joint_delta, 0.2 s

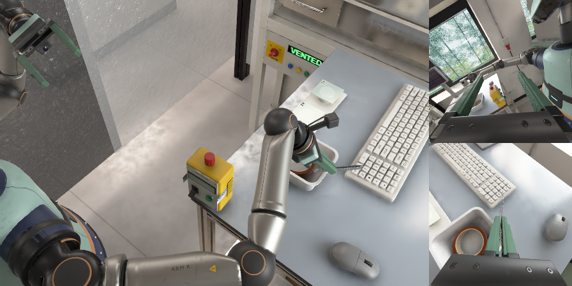R joints 88 48 -74 77 -133 91 69, 619 -426 1102, 45 -46 -77, -71 -70 0, 4. L joints 60 34 -6 117 -52 76 -36, 302 84 1353, -16 -98 -7, -91 17 -39, 80. Torso joints 383. Camera 23 -551 1888, 48 39 -79, 63 -77 0

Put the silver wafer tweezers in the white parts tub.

R492474502522508479478496
